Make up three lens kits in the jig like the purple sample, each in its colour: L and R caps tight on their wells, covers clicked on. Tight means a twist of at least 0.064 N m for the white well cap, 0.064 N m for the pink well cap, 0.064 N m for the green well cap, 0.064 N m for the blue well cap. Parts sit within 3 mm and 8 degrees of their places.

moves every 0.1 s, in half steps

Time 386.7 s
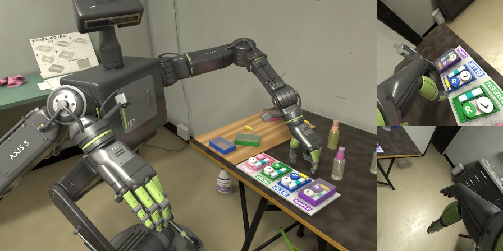C526 R470593358499600501585501448096t515488623i521606624m504606625r487607622l472604602e388586351 L580639449501600500446501584035t515488624i515418625m506456574r490460566l478461559e547567538

L487466544t500501500
L479476575
L469488608
L462496629500502503500
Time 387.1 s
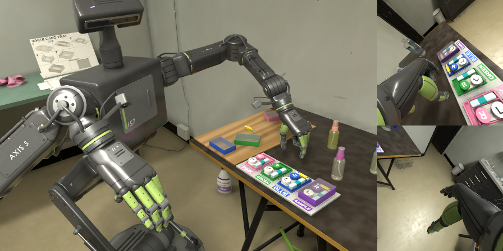C526 R470593358499600501585501448096t515488623i521606624m504606625r487607622l472604602e388586351 L575634467501600500446501584036t515488624i515418625m506456574r490460566l478461559e541565554

L460498640
L458500639500502500500
L458500639500502500500
L458498639501502501500
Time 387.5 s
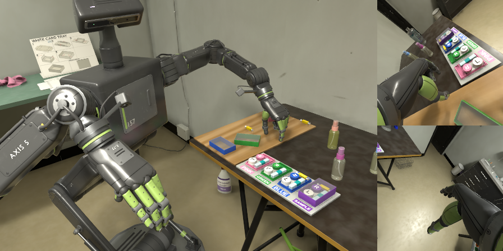C526 R470593358499600501585501448096t515488623i521606624m504606625r487607622l472604602e388586351 L566635496501600499447501585036t515488624i515418625m506456574r490460566l478461559e521574580

L460498640501502501500e369560581
L461502639e365564563
L462510632501502501500
L464518625501502501500
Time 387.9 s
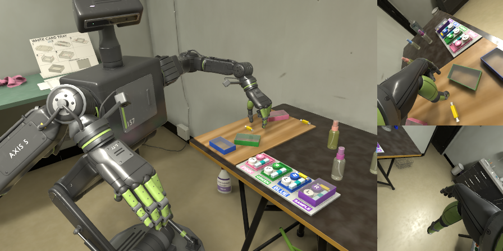C526 R470593359499600501585501448096t515488623i521606624m504606625r487607622l472604602e388585351 L558636525501600499448501585036t515488624i515418625m506456574r490460566l478461559e492586594

L471524603501502501500
L479524578e438524506
L489520548
L496514524
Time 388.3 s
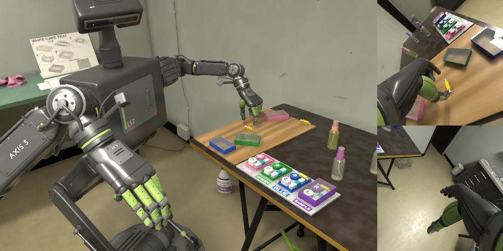C526 R470593359500600500585501448096t515488623i521606624m504606625r487607622l472604602e388586351 L554641540501600500449501586036t515488624i515418625m506456574r490460566l478461559e477592596

L500508508
hold
hold
hold
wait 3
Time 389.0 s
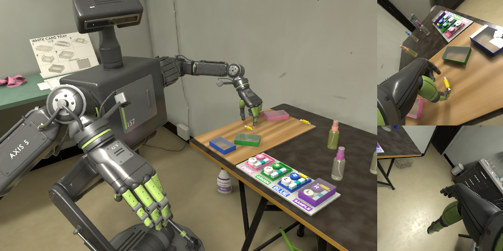C526 R470593359499600501585501448096t515488623i521606624m504606625r487607622l472604602e388586351 L554641540501600500449500586036t515488624i515418625m506456574r490460566l478461559e477591596

L501500496
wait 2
L501498499
hold
L501500499
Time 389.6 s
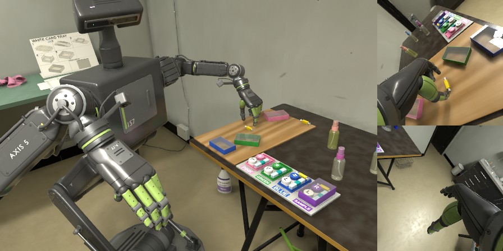C526 R470593359499600501585501448096t515488623i521606624m504606625r487607622l472604602e388586351 L554641540501600500449500586036t515488624i515418625m506456574r490460566l478461559e477591596

L501508499
L501516501
L501524501
L500528500t500499500i500501500
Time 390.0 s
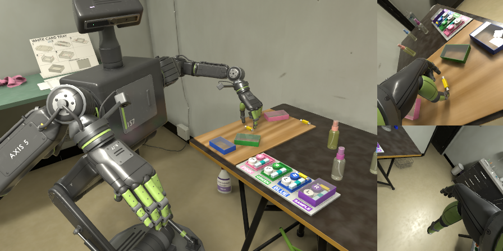C526 R470593359499600501585501448096t515488623i521606624m504606625r487607622l472604602e388586351 L554646540501600500449500586036t515488624i515418625m506456574r490460566l478461559e477591596

L501524499t500494500i500505500m500500499r500500499l501500499
L500516500t500499500i500501500m499500500r500500501l501500500
L500508500t500495500i500505500m500500499r500500499
Lt500501500i500499500m500500501r500500501l500500501
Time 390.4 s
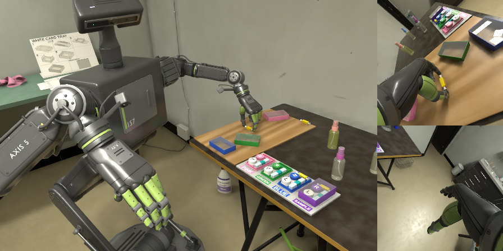C526 R470593359499600500585501448096t515488623i521606624m504606625r487607622l472604602e388586351 L554649540501600500449500586030t515485624i515422625m506456574r490460566l479461559e478591596

hold
L501498499t500496500i500505500
Li500505500
Li500505500
Lt500498500m500500499
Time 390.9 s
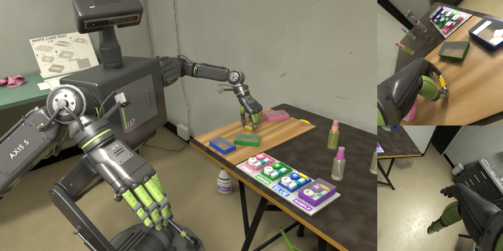C526 R470593359499600500585501448096t515488623i521606624m504606625r487607622l472604602e388586351 L554649540501600500449500586028t515483625i515424626m506456575r490460566l479461560e478591596

Lt500495499i501506499m500500497r500500497l500500498
hold
Lt500493499i501507499m500500497r500500497l501500497
Lm500500497r500500497
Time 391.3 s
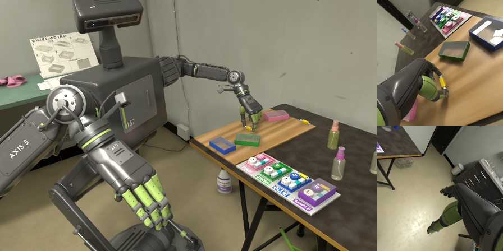C526 R470593359499600501585501448096t515488623i521606624m504606625r487607622l472604602e388586351 L554649540501600500449500586027t515483624i515425625m506456571r490460563l479461557e478591596

Lm500500497r500500497l501499498
Lm500500497l500500498
hold
Lm500500498r500499498l500499498
L501492499
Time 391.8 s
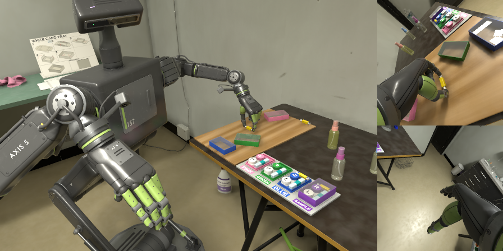C526 R470593359499600501585501448096t515488623i521606624m504606625r487607622l472604602e388586351 L554649540501600500449500586027t515483624i515425625m506456568r490460560l479460555e478591596

L501482499
L500468500e496506499
L500460497e499504499
L503456492
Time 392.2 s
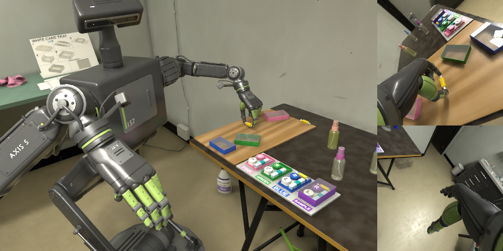C526 R470593359499600501585501448096t515488623i521606624m504606625r487607622l472604602e388586351 L554643540501600500449501586027t515483624i515425625m506456567r490459559l479459554e477592596

L504458482
L510466456
L517476426
L524488394
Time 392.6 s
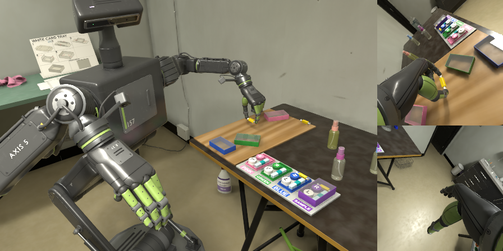C526 R470593359499600500585501448096t515488623i521606624m504606625r487607622l472604602e388586351 L556636531501600500449500586027t515483624i515425625m506456567r490459559l479459554e484588596

L526496371
L529498360500498500500
L529500360
L528500361t502493499r500499499
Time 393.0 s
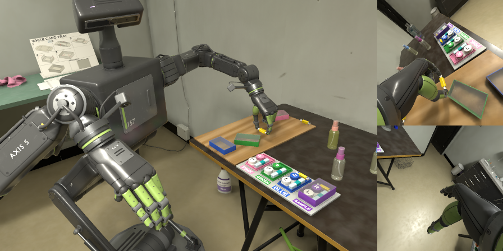C526 R470593359499600500585501448096t515488623i521606624m504606625r487607622l472604602e388586351 L562635503500600501448500585027t515483624i515425625m506456567r490459559l479459554e510578587

L529500363499498499500e620446408
L528506367e611448391
L528512375
L522520398
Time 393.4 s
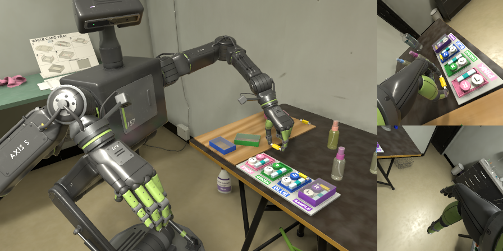C526 R470593358499600500585501448096t515488623i521606624m504606625r487607622l472604602e388586351 L567636478500600500448500585027t516482624i515425625m506456567r490458559l479459553e534567565

L517520424499498499500
L510522456t499494499i500506499
L506522480
L503520494
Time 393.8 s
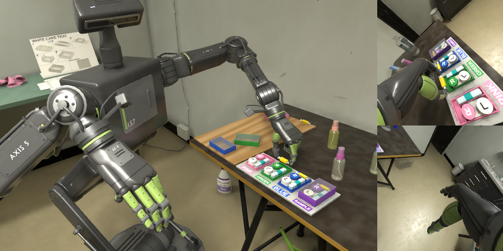C526 R470593358499600501585501448096t515488623i521606624m504606625r487607622l472604602e388586351 L570642463500600500447500585027t516483624i515425625m506456567r490458559l479459553e541568554

L501514501
L500510503
L500504503
hold
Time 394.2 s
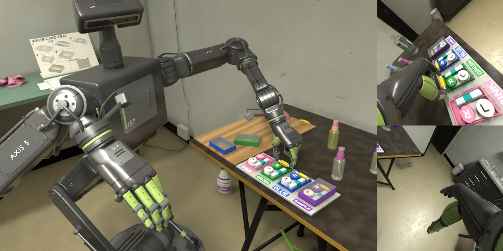C526 R470593358499600501585501448096t515488623i521606624m504606625r487607622l472604602e388586351 L570645463500600500447500585027t515483624i515425625m506456567r490458559l479459553e542569553

hold
L499500501
hold
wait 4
L497496503
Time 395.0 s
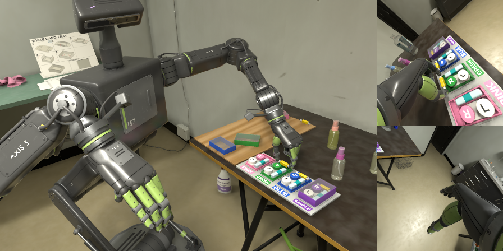C526 R470593358499600501585501448096t515488623i521606624m504606625r487607622l472604602e388586351 L570645463500600500447500585027t515483624i515425625m506456567r490458559l479459553e542569553

hold
hold
hold
L500502503
L501504504500502500500
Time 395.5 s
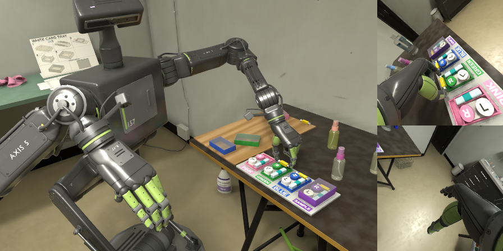C526 R470593358499600501585501448096t515488623i521606624m504606625r487607622l472604602e388586351 L570645463500600500447500585027t515483624i515425625m506456567r490458559l479459553e542569553

L500506503
L500506500t500495500i501505500
L500504500t500498500i500502500
Lt500501500i500499500
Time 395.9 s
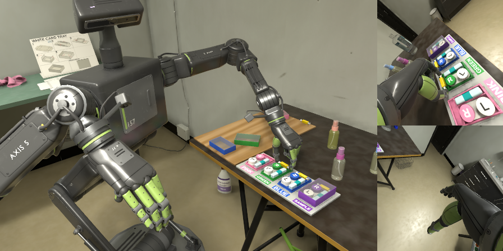C526 R470593358499600501585501448096t515488623i521606624m504606625r487607622l472604602e388586351 L570647463500600500448500585028t515483624i515424625m506456567r490458559l479459553e542569553

L499498501t500503500i500497500
Lt500504500i500496500
hold
Lm500500503r500500502l500500502
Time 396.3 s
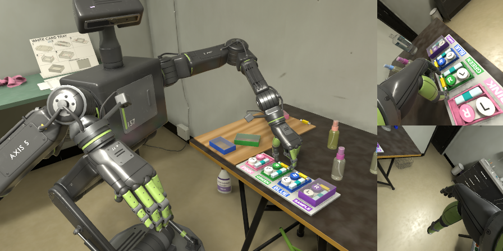C526 R470593358499600501585501448096t515488623i521606624m504606625r487607622l472604602e388586351 L570647463500600500448500585033t515487624i515421625m506456567r490458559l479459553e542570553

Lm500500505r500500503l500500503
Lm500500506r500500504
Lr499500503
Ll500500502
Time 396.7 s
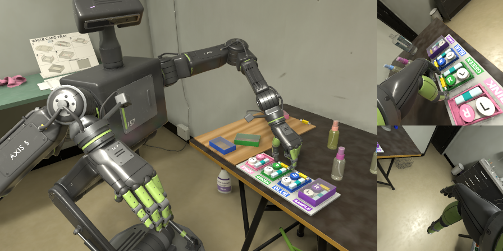C526 R470593358499600501585501448096t515488623i521606624m504606625r487607622l472604602e388586351 L570647463500600500448500585034t515487624i515420625m506457573r490459563l478459556e542570553

Lm500500501r500500502
Lm500500501r500500502
L499496501l500501501
L499490501r500501501
L499482501r500501501
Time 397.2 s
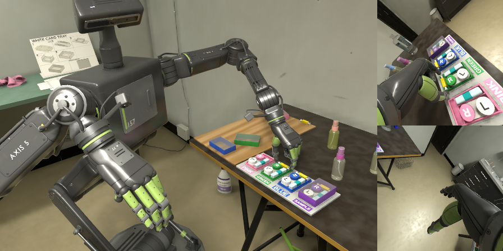C526 R470593358499600501585501448096t515488623i521606624m504606625r487607622l472604602e388586351 L570645463500600500448500585034t515487624i515420625m506456574r490459565l478460559e542569553

L500472500l501501501
L500466500t500501500i500498500
L503462506
L507462516e490484516
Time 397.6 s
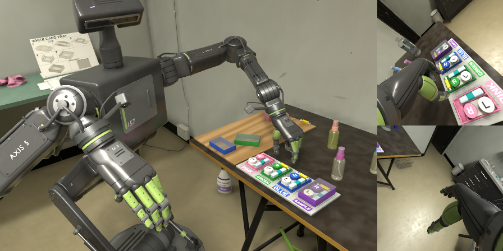C526 R470593358499600501585501448096t515488623i521606624m504606625r487607622l472604602e388586351 L570638464501600500448500585035t515488624i515418625m506456574r490460566l479461559e541567555

L521468541e480488534
L537478568e472502548
L551488596e461510562
L564494614500498500500
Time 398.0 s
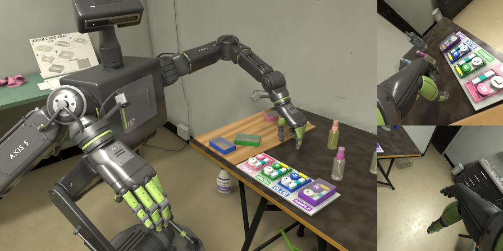C526 R470593358499600501585501448096t515488623i521606624m504606625r487607622l472604602e388586351 L579634480500600500447500585036t515488624i515418625m506456574r490460566l479461559e535567565

L570498623
L570500626
L570500626
L568500624
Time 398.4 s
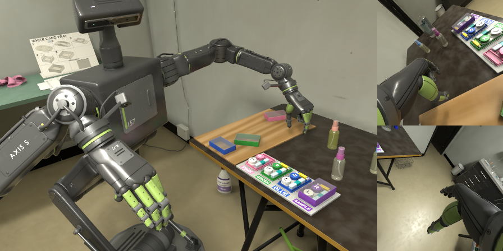C526 R470593358499600501585501448096t515488623i521606624m504606625r487607622l472604602e388586351 L595635507500600500447500584036t515488624i515418625m506456574r490460566l479461559e527571574

L570498623
L570500623e504500493
L566508618e515498484
L563514610e525504472
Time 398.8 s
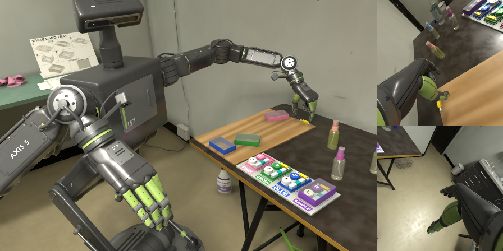C526 R470593359499600501585501448096t515488623i521606624m504606625r487607622l472604602e388586351 L607635530500600499447500585036t515488624i515418625m506456574r490460566l479461559e527572574

L553520592501498499500e531510466
L540520568
L524516541
L510512521501500499500
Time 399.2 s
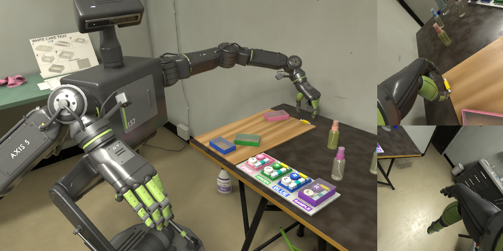C526 R470593359499600501585501448096t515488623i521606624m504606625r487607622l472604602e388586351 L616640545500600499446500584036t515488624i515418625m506456574r490460566l479461559e534575567

L503504508
hold
L499498499
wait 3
L497506500
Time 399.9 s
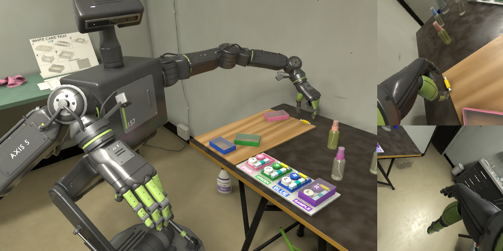C526 R470593359499600501585501448096t515488623i521606624m504606625r487607622l472604602e388586351 L617641546500600500446500584036t515488624i515418625m506456574r490460566l479461559e534576566

L497516500
L499524499
L500526500t500499500i500501500
L500522500t500494500i501505500m500500499r500500499l500500499e503522494
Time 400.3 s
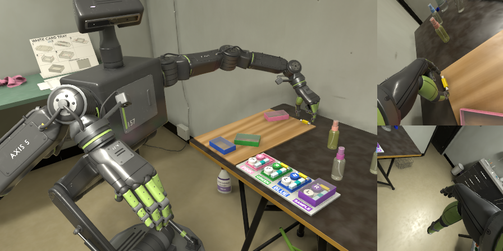C526 R470593359499600501585501448096t515488623i521606624m504606625r487607622l472604602e388586351 L617646546500600500446500584036t515488624i515418625m506456574r490460566l479461559e535578565

L499516499t500499500i500501500m500500501r500500501l501500500
Lt500495500i500505500m500500499r500500499l500500499
Lt500501500i500499500m500500501r500500501l500500501
hold
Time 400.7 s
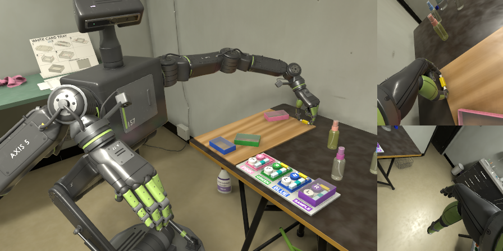C526 R470593359499600501585501448096t515488623i521606624m504606625r487607622l472604602e388585351 L617649546500600500446500584030t515484624i515422625m506456574r490460565l479461559e535580565

L500498500t500496500i500505500
Li500505500
Li500505500
Lm500500499r500500499
Lt500494499i500506499m500500497r500500497l501500497
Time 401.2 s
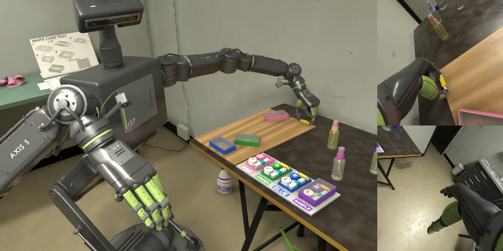C526 R470593359499600501585501448096t515488623i521606624m504606625r487607622l472604602e388585351 L617649546500600500446500584028t515483625i515424626m506457574r490460566l478461560e535581564

hold
Lt500493499i501507499m500500497r500500497
Lm500500497r500500497l500500497
Lm500500497r500500497
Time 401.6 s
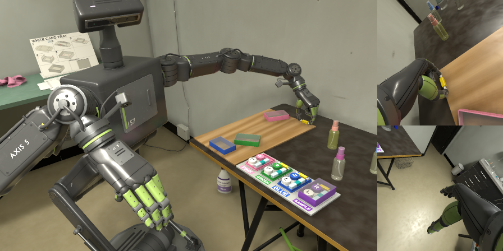C526 R470593359499600501585501448096t515488623i521606624m504606625r487607622l472604602e388585351 L617649546500600500446500584027t515482624i515424625m506456570r490460563l479461556e535581564

Lm500500497l500499498
hold
Lm500499498r500499499l500499499
hold
L497496497
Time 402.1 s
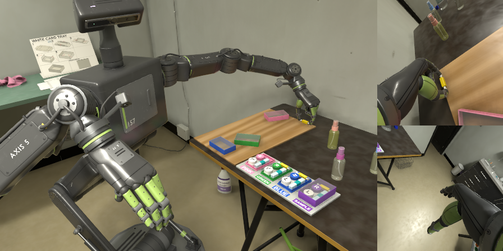C526 R470593359499600501585501448096t515488623i521606624m504606625r487607622l472604602e388585351 L617649546500600500446500584027t515482624i515424625m506456567r490459560l478460554e535581564

Lr500499499
hold
hold
L499490499
L499480499
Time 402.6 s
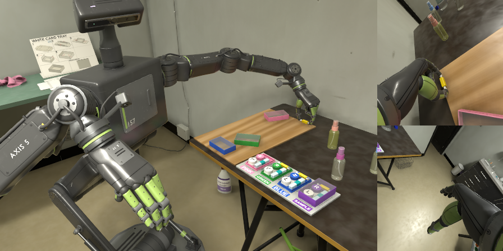C526 R470593359499600501585501448096t515488623i521606624m504606625r487607622l472604602e388585351 L617648546500600500446500584028t515482624i515424625m506455567r490458559l478460554e535580565

L497466500
L499456499
L496452496
L487456487
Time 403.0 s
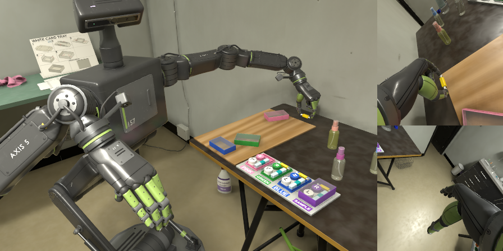C526 R470593359499600501585501448096t515488623i521606624m504606625r487607622l472604602e388585351 L617640545500600500446500584028t515482624i515424625m506455567r490458559l478460554e533577567

L472464469
L453474445
L433486423
L419494408
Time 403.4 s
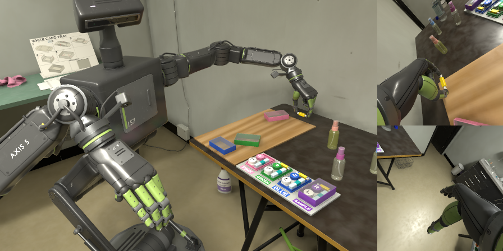C526 R470593359499600501585501448096t515488623i521606624m504606625r487607622l472604602e388585351 L607635535501600500446500584028t515482624i515424625m506455567r490458559l478460554e526574576

L413496400
L410498397499500501500
L412498396
L412498399499498501500
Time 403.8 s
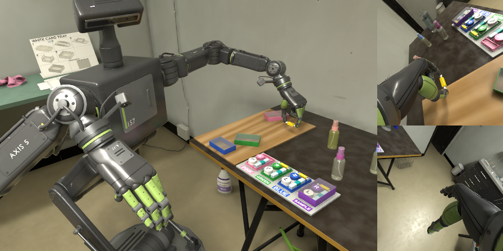C526 R470593359499600501585501448096t515488623i521606624m504606625r487607622l472604602e388585351 L589635514501600500446500584028t515482624i515424625m506455567r490458559l478460554e520575581

L412500399
L413502400
Re499500499 L416508403e528492477
L422514408
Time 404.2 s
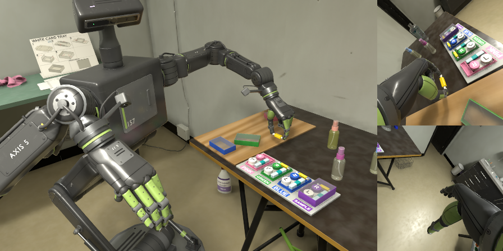C526 R470593359499600501585501448096t515488623i521606624m504606625r487607622l472604602e388585351 L570636492501600500445500584028t515482624i515424625m506455567r490458559l478460554e523574579

L437518427t501494499
L450524445
L470524468500498500500
L484524485
